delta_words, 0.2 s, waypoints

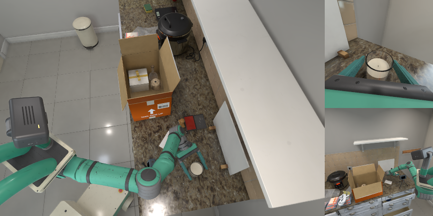R 207 1185 174, 47 43 -77, -86 0 -52, 106. Camera 1240, 0 89 46, 100 0 0

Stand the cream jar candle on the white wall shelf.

R down 13 tipnear 4 tipright 2
